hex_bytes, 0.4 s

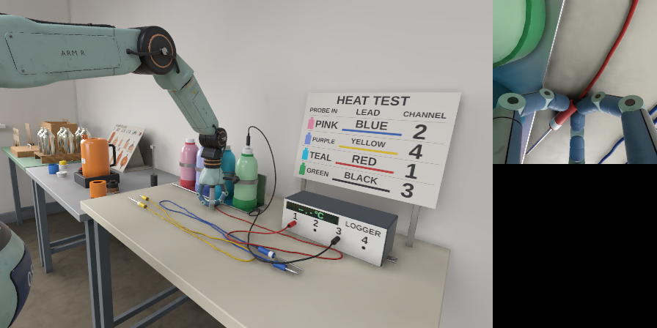R -106 346 871, 1 100 0, -77 1 -63, 8, tips 0 -16 132, 8 7 131, -6 7 131. Base. Camera 345, 1 20 98, 100 -6 0

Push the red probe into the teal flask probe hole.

7FA80A703800800800FFF80082F7CA7DB7DE7C78307D47C8800800800
